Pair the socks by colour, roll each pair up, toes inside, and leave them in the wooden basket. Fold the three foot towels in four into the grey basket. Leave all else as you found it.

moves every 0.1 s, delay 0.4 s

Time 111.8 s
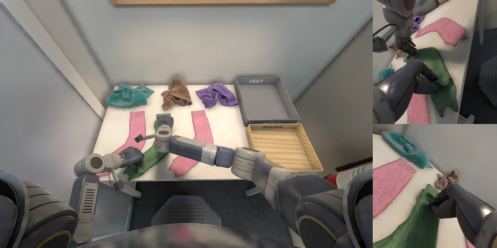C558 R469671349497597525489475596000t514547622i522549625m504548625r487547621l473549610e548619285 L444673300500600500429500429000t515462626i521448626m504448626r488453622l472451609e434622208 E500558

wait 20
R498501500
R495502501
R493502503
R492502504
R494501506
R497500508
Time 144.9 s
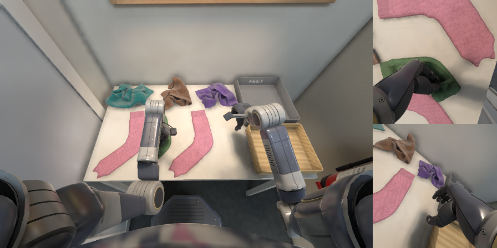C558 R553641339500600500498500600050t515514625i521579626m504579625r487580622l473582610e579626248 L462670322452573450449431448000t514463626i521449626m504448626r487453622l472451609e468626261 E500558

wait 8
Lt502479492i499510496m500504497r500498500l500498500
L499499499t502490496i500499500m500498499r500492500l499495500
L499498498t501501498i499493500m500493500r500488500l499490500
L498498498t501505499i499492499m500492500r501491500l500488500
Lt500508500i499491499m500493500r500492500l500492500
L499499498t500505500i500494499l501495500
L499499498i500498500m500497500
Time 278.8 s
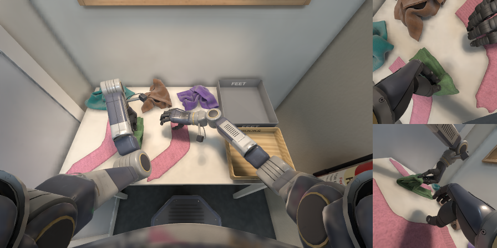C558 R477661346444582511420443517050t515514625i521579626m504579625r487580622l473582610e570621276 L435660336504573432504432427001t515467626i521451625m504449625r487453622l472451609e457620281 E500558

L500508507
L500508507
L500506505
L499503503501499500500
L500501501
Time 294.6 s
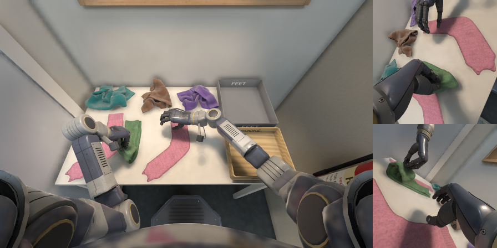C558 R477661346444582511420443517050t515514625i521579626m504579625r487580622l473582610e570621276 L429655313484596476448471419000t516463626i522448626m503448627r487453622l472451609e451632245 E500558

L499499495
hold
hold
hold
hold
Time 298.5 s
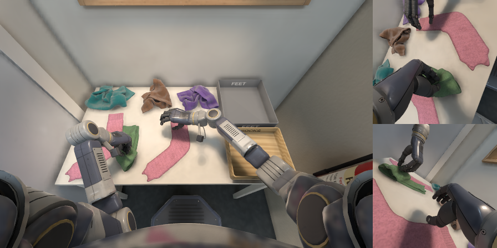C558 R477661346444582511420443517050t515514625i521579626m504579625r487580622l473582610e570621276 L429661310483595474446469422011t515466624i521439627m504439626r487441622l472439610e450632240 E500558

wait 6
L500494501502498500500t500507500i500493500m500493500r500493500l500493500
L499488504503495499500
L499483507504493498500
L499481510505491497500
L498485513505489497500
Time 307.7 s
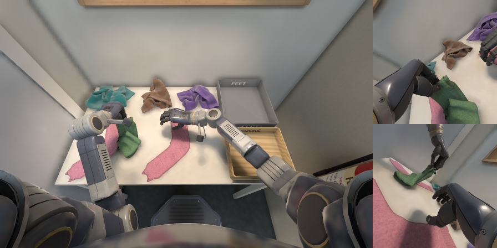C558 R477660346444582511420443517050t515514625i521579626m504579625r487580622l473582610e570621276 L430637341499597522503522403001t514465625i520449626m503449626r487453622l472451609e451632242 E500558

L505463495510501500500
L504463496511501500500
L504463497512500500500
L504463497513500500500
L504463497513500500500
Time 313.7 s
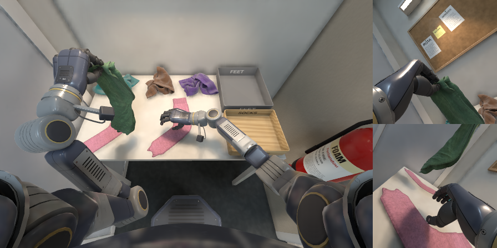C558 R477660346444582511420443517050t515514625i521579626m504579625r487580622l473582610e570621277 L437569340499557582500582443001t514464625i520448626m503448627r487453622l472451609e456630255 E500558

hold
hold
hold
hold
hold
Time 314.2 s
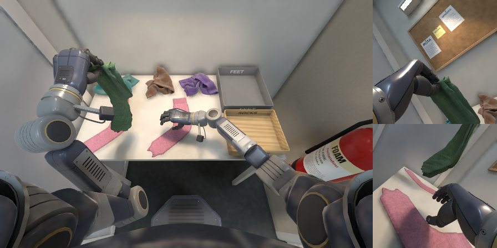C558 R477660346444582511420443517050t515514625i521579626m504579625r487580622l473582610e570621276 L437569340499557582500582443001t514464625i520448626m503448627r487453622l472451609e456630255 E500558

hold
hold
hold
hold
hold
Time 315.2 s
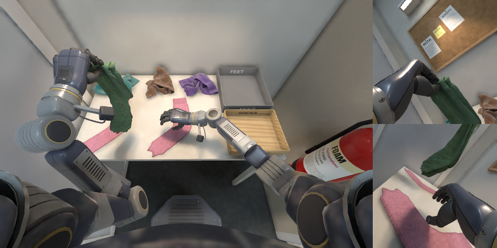C558 R477661346444582511420443517050t515514625i521579626m504579625r487580622l473582610e570621276 L437569340499557582500582443001t514464625i520448626m503448627r487453622l472451609e456630255 E500558

hold
hold
hold
hold
hold
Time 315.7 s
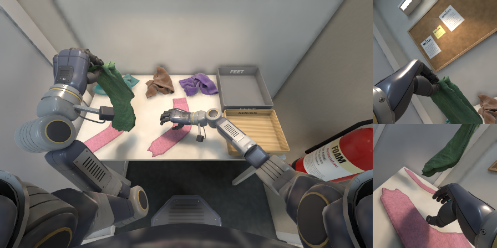C558 R477660346444582511420443517050t515514625i521579626m504579625r487580622l473582610e570621276 L437569340499557582500582443001t514464625i520448626m503448627r487453622l472451609e456630255 E500558

hold
hold
hold
hold
hold
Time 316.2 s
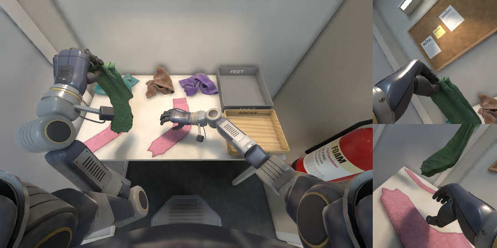C558 R477660346444582511420443517050t515514625i521579626m504579625r487580622l473582610e570621276 L437569340499557582500582443001t514464625i520448626m503448627r487453622l472451609e456630255 E500558

hold
hold
hold
hold
hold
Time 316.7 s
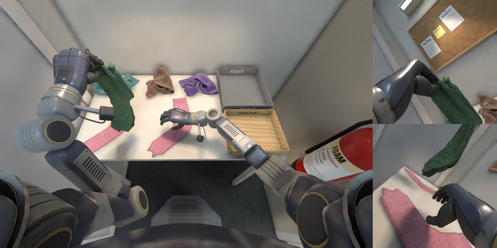C558 R477660346444582511420443517050t515514625i521579626m504579625r487580622l473582610e570621276 L437569340499557582500582443001t514464625i520448626m503448627r487453622l472451609e456630255 E500558

L500500498
L498501496499503500500
L495502492497506500500
L493504489496508501500
L492506487495511501500
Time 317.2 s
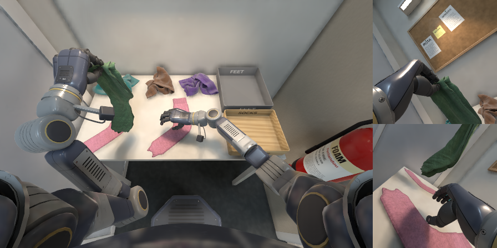C558 R477661346444582511420443517050t515514625i521579626m504579625r487580622l473582610e570621276 L437569340499557582500582443001t514464625i520448626m503448627r487453622l472451609e456630255 E500558

L491509485494513501500
L490511484493514501500
L491513484493514501500
L491514485494514501500
L491516485494513502500
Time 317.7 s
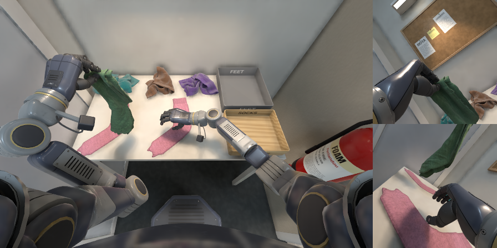C558 R477660346444582511420443517050t515514625i521579626m504579625r487580622l473582610e570621276 L434571336508562578492579439001t514464625i520448626m503448627r487453622l472451609e455629262 E500558

L491517484493512502500e481499503
L491520484493511503500e480503492
L492523486494510503500e484505487
L495523491494509503500e489505486
L497522497494507503500e493504487
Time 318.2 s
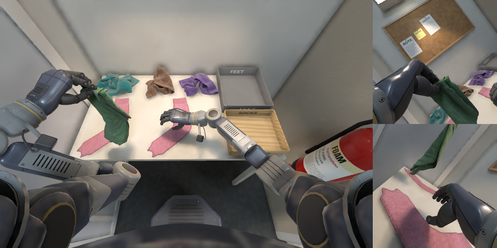C558 R477661346444582511420443517050t515514625i521579626m504579625r487580622l473582610e570621276 L430580327525571566474571435001t514464625i520448626m503448627r487453622l472451609e448625272 E500558

L500520506495502502500e499504486
L503519515496499502500e504504488
L505517521496497503500
L505517523496497503500
L504517522497496502500
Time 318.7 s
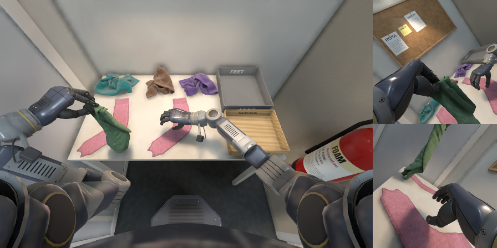C558 R477661346444582511420443517050t515514625i521579626m504579625r487580622l473582610e570621276 L426593322532580551458560432001t514464625i519448626m503448627r487453622l472451609e440627266 E500558

L504517520498495502500
L504518519498494502500
L504518518498494501500
L505517518498494501500
L505517519498494501500
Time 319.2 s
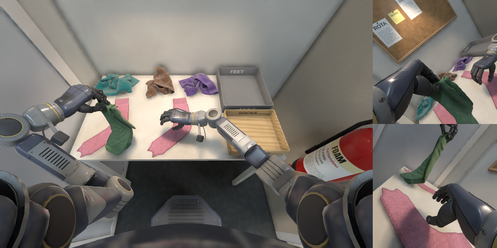C558 R477661346444582511420443517050t515514625i521579626m504579625r487580622l473582610e570621276 L428603332527584547459554426001t514464625i519448626m503448627r487453622l472451609e443629261 E500558

L505516518498495501500
L505514516498496501500
L504511512499496501500
L503508508500497501500
L502504503
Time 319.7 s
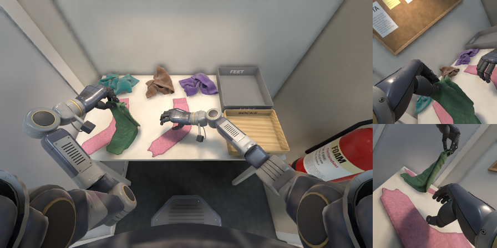C558 R477661346444582511420443517050t515514625i521579626m504579625r487580622l473582610e570621276 L429613344520587545466549420001t514464625i519448626m503448627r487453622l472451609e446630257 E500558

L501500500
hold
hold
hold
hold
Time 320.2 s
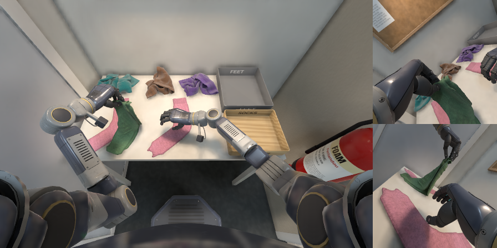C558 R477661346444582511420443517050t515514625i521579626m504579625r487580622l473582610e570621276 L431619350516588544470547417001t514464625i519448626m503448627r487453622l472451609e447631255 E500558

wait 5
L501502503499499500500
L501505507499497500500
L502508512499496500500
L503511515499496501500
L503512516499495501500
L502513517499494500500
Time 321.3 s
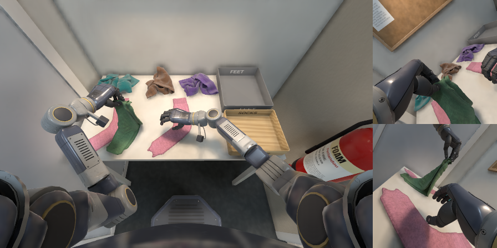C558 R477661346444582511420443517050t515514625i521579626m504579625r487580622l473582610e570621276 L431619351516588544471547417001t514464625i519448626m503448627r487453622l472451609e447631255 E500558

L502514518499494500500
L502514517499494501500
L502515516499495501500
L501515517499495501500
L501515517499494500500
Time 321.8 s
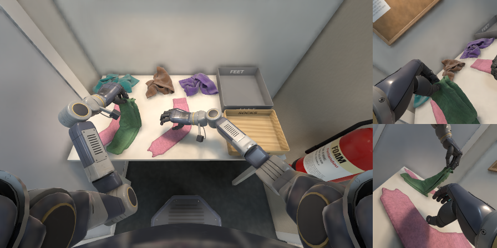C558 R477661346444582511420443517050t515514625i521579626m504579625r487580622l473582610e570621276 L432627360511590543479545413001t514464625i519448626m503448627r487453622l472451609e448630256 E500558

L501515516499494500500
L501516515499494500500
L501516515499494500500
L500516515499494500500
L500516515499494501500
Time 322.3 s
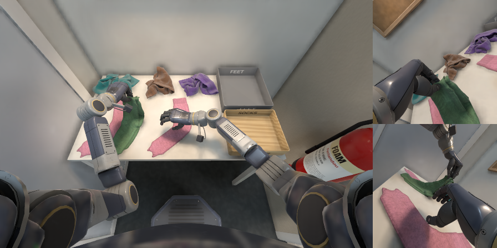C558 R477661346444582511420443517050t515514625i521579626m504579625r487580622l473582610e570621276 L432636370506591542488542410001t514464625i519448626m503448627r487453622l472451609e448630259 E500558

L500517515499494501500
L500517515499494500500
L500518514499494500500
L500518513499494500500
L499518513499494500500
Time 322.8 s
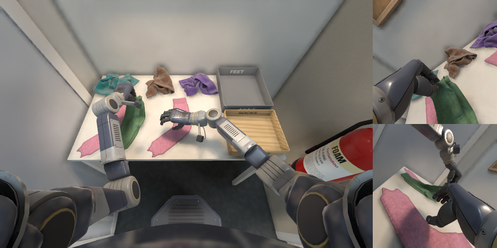C558 R477661346444582511420443517050t515514625i521579626m504579625r487580622l473582610e570621276 L432645379501592540498540408001t514464625i519448626m503448627r487453622l472451609e449629263 E500558

L499518513499495500500
L499519512500495500500
L499518512501495500500
L499517511500496500500
L499516509500497500500
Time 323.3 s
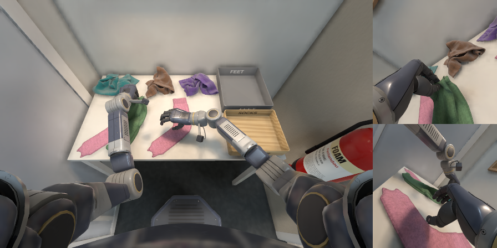C558 R477661346444582511420443517050t515514625i521579626m504579625r487580622l473582610e570621276 L431654387497593537507538408001t514464625i519448626m503448627r487453622l472451609e451627268 E500558

L499513507500497501500
L499510504500497501500
L500504502
hold
hold
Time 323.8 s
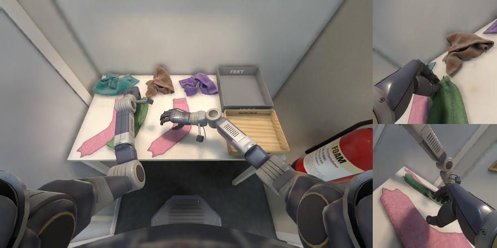C558 R477661346444582511420443517050t515514625i521579626m504579625r487580622l473582610e570621276 L431666394494593537515537408001t514464625i519448626m503448627r487453622l472451609e452624274 E500558

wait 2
L500500496
L500501493
L501502492
L501501493
L500500495
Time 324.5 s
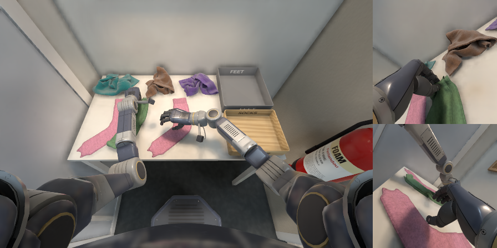C558 R477661346444582511420443517050t515514625i521579626m504579625r487580622l473582610e570621276 L430668395493593537517537409001t514464625i519448626m503448627r487453622l472451609e453623276 E500558

hold
hold
hold
Lt503481494i501511496m501506497r500498500l500499501
Lt502491497i501501499m501498498r500492500l499493501
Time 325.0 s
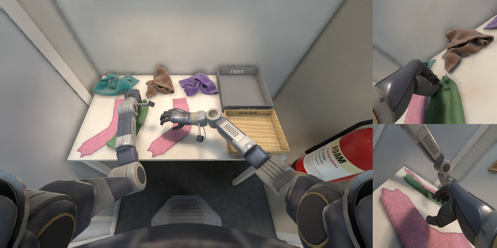C558 R477661346444582511420443517050t515514625i521579626m504579625r487580622l473582610e570621276 L430669392493593537517537409001t514464625i519448626m503448627r487453622l472451609e453625273 E500558

Lt501503499i501493499m501490498r500485500l499486501
Lt501508500i499492499m500488499r500484500l500485500
Lt501509500i500487499m500489500
Li500490500m500495500l501494499
Lt500502500i500495500
Ll501498500
Li500501500
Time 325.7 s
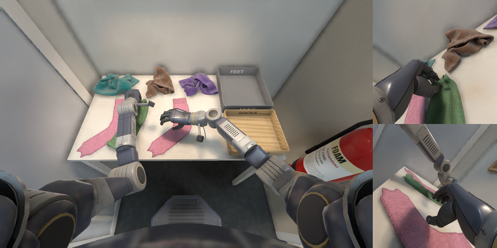C558 R477661346444582511420443517050t515514625i521579626m504579625r487580622l473582610e570621276 L430669392493593537517537409010t515467624i521443625m504439625r487439622l471438610e453625273 E500558

hold
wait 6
L500491497500502499500t500506499i500494500m500494500r500493500l500494500
L499482495499504499500
L497476492498505500500t500505500i500495500
L497476489497507500500
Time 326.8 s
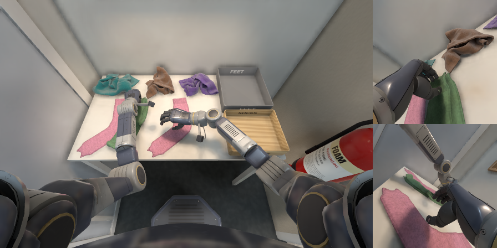C558 R477661346444582511420443517050t515514625i521579626m504579625r487580622l473582610e570621276 L430669392493593537517537409023t515472625i521435625m504434625r487434622l472432609e453625273 E500558

L495482483496509500500
L494489476495511500500
L492493470494511500500
L491494465494511500500
L490494461494511500500
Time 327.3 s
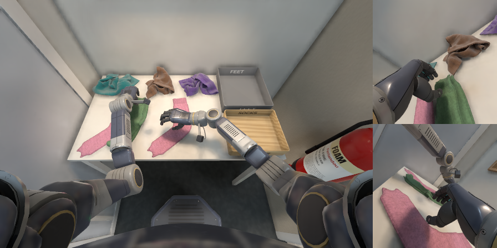C558 R477661346444582511420443517050t515514625i521579626m504579625r487580622l473582610e570621276 L430661389496594535511535407034t515478624i521429625m504429625r487428622l472426609e450626271 E500558

L489496459494511500500
L488497460494511500500
L488499461495511501500
L489500462495510501500
L489501463495510501500
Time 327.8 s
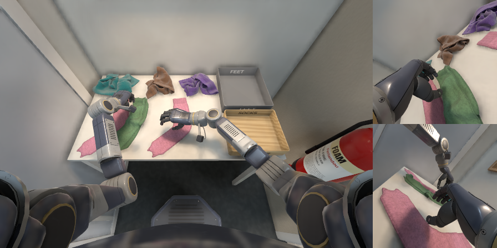C558 R477661346444582511420443517050t515514625i521579626m504579625r487580622l473582610e570621276 L426656374501597526492526404035t515479625i521428625m504428625r487427622l472426609e447628264 E500558

L489503464496509501500
L490504465496509501500
L490505467496509501500
L491505471497508501500
L493505476498506501500
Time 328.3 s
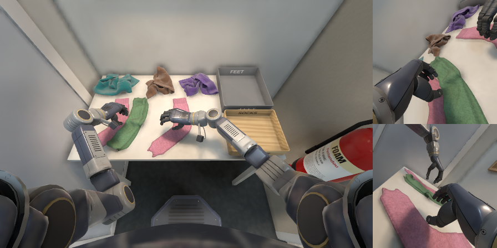C558 R477661346444582511420443517050t515514625i521579626m504579625r487580622l473582610e570621276 L420655350504599515470515406035t515479625i521428625m504428625r487427622l472426609e445630256 E500558

L495504482498504500500
L497502490
hold
hold
hold
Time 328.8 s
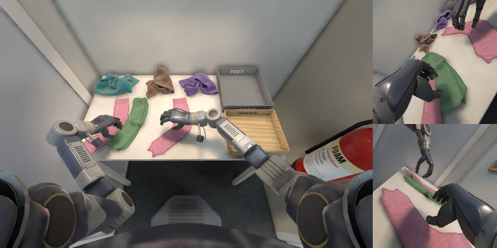C558 R477661346444582511420443517050t515514625i521579626m504579625r487580622l473582610e570621276 L415658334504599509455510411035t515479625i521428625m504428625r487427622l472426609e445631252 E500558

L500501494t500499500r500501500
L499503489500499500500
L499505485500498501500
L498507483500498501500
L498510483500497500500
L499512486500497500500
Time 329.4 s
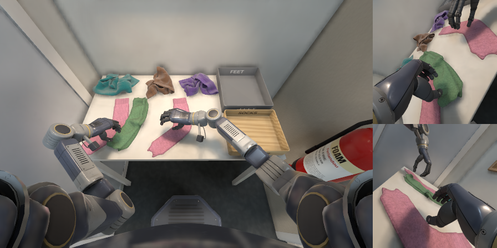C558 R477661346444582511420443517050t515514625i521579626m504579625r487580622l473582610e570621276 L414659330504600508454509412035t515478625i521428625m504428625r487427622l472426609e445631251 E500558

L500513490500498500500
L500514495500498500500
L501515498
L502515501
L502513502
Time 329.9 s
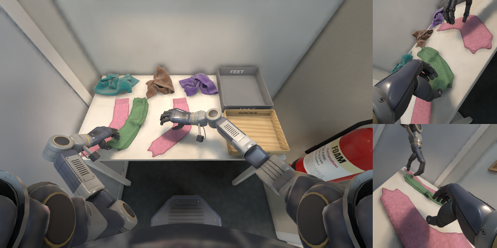C558 R477661346444582511420443517050t515514625i521579626m504579625r487580622l473582610e570621277 L413664323503600508458508410034t515478625i521428625m504428625r487428622l472426609e449632243 E500558

L502509501
L501505500
hold
hold
hold
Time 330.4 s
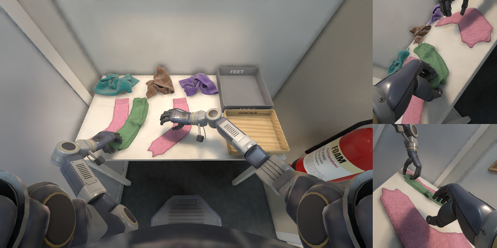C558 R477661346444582511420443517050t515514625i521579626m504579625r487580622l473582610e570621277 L413672322503600508460508409034t515478625i521428625m504428625r487428622l472426609e450632241 E500558

hold
Lt500495500i500504500m500505500r500506500l500505500
hold
Li500504500m500505500r500506500l500505500
Lt500494500i500504500m500505500r500506500l500505500
Lt500494500i500504500m500505500r500506500l500506500
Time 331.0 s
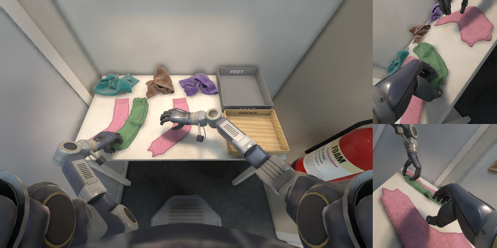C558 R477661346444582511420443517050t515514625i521579626m504579625r487580622l473582610e570621277 L413673323503600507460508409034t515478624i521429625m504429625r487429622l472426609e449632241 E500558

Lt500494499i500504500m500505500r500506500l500506500
Lt500493499i500504500m500505500r500506500l500506500
Li500504500m500505500r500506500l500506500
Lt500496500i500505500m500505500r500506500l500506500
Lt500496500i500505500m500505500r500506500l501506500
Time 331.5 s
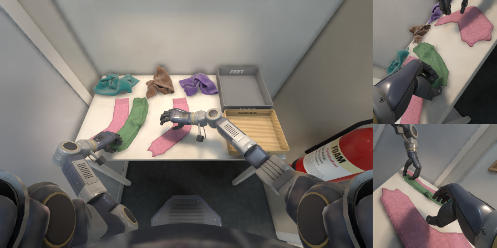C558 R477661346444582511420443517050t515514625i521579626m504579625r487580622l473582610e570621277 L413673323503600507460508409022t515473625i521435625m504437625r487439622l472436609e449632241 E500558

Lt500496500i500505500m500505500r500506499l501506500
Lt500496500i500505500m500505500r500506499l500506500
Lt500495500i500506500m500505500l500505500
Lt500495500i500506500m500505500
Lt500494500i500507499m500506500
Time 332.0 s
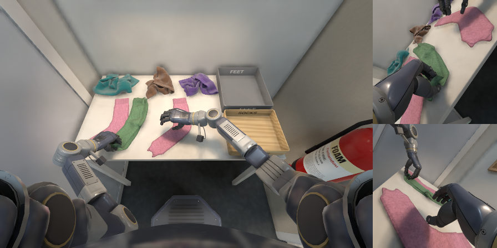C558 R477661346444582511420443517050t515514625i521579626m504579625r487580622l473582610e570621277 L413673323503600508460509409009t515466624i521441625m504443625r487447622l472444610e449632241 E500558

Lt500493499i500508498m500501499
Lt501490497i500506498m500503498
Lt501484495i499509497m500505498
Lt502479493i498511496m501507498
hold
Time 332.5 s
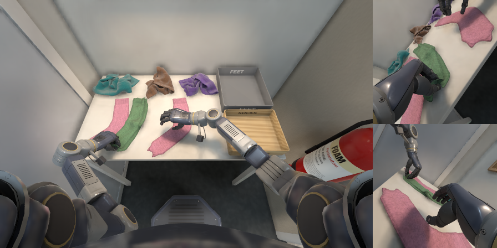C558 R476661346444582511420443517050t515514625i521579626m504579625r487580622l473582610e570621277 L413673323503600508460509409001t515465626i521447626m504449626r487453621l472451610e449632241 E500558

hold
hold
hold
Li500511496
hold
hold
hold
hold
Lm500507497
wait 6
L501498500496500501500
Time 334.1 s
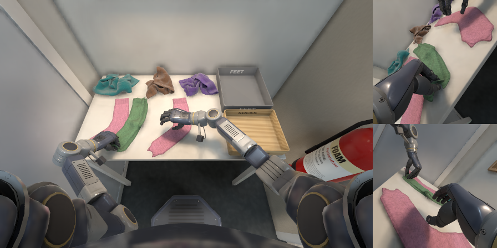C558 R477661346444582511420443517050t515514625i521579626m504579625r487580622l473582610e570621277 L413673323503600508460509409000t515464626i522449626m504449626r487453621l472451610e449632241 E500558

L502493503493500503500
L503489505493500503500
L502488504493500503500
L502492502
L501496500499500501500
L500499499
hold
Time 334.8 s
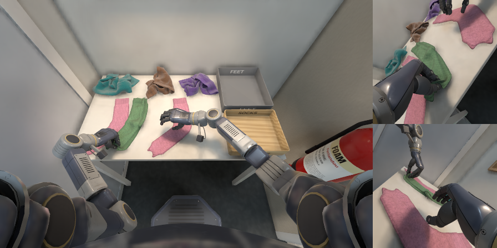C558 R477661346444582511420443517050t515514625i521579626m504579625r487580622l473582610e570621276 L414670324500600499459499409000t515464626i522449626m504450626r487453621l472451610e448632244 E500558

hold
L501497500498500501500
L501494502496500502500
L502492504494500502500
L503490505493500503500
L504490506491500504500
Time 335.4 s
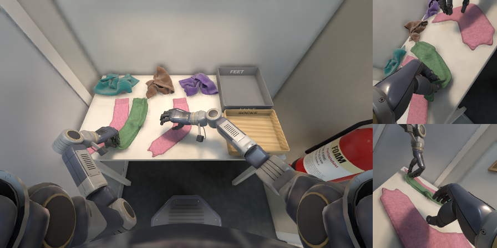C558 R477661346444582511420443517050t515514625i521579626m504579625r487580622l473582610e570621276 L414668324498600496459496409000t515464626i522449626m504450626r487453621l472451610e448632245 E500558

L504492507490500505500
L505494509489500505500
L506495510489500505500e498495525
L506495510489500505500
L505496510490500505500
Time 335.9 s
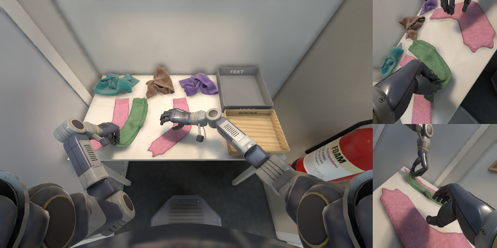C558 R477661346444582511420443517050t515514625i521579626m504579625r487580622l473582610e570621276 L415664326493599484460483410000t515464626i522449626m504450626r487453621l472451610e446631252 E500558

L504498508492500504500
L504499506495500503500
hold
hold
L500499499500500500500
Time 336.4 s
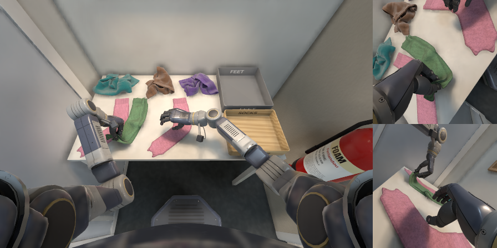C558 R477661346444582511420443517050t515514625i521579626m504579625r487580622l473582610e570621276 L417662331484592464463461416000t515464626i522449626m504450626r487453621l472451610e444628264 E500558

L500499499
hold
L502500501498500501500
L503501504496500501500
L504502508494500502500
L505503510493500503500
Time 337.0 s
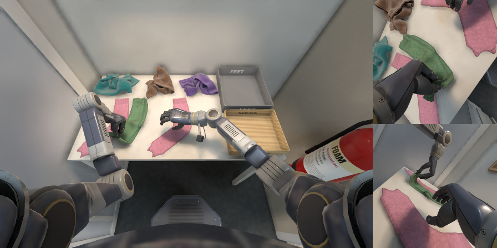C558 R477660346444582511420443517050t515514625i521579626m504579625r487580622l473582610e570621276 L418661333482590460464456418000t515464626i522449626m504450626r487453621l472451610e443627267 E500558

L506504511493500504500
L506504511492500504500
L505505510492500504500
L505506509494500503500
L505507509495500502500
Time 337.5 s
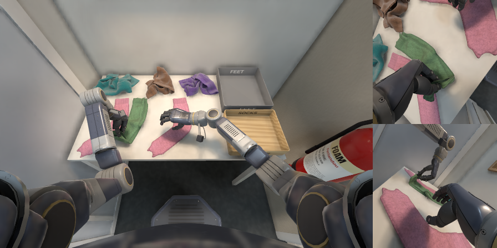C558 R477661346444582511420443517050t515514625i521579626m504579625r487580622l473582610e570621276 L419662336479585452465448422000t515464626i522449626m504450626r487453621l472451610e443625272 E500558

L505507509496500502500
L504508508496500502500t501478493
L504508506497500502500
L503506504498500502500
L502504502498500501500
